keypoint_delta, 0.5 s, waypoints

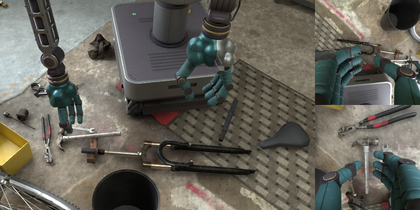R -315 1297 962, 12 96 -23, -1 24 97, 37, tips 0 -34 232, 37 32 235, 0 31 235, -37 31 235. L 209 876 804, -4 98 -17, -99 -6 -13, 40, tips 0 36 231, 37 -33 234, 0 -33 234, -37 -33 234. Camera 1402, 5 76 65, 100 -7 0

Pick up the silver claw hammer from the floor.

R512551488498497492496501500t500500500i500500500m500501500r500500500 L500500500496500499505500501t500500500i500499500m500499500r500499500
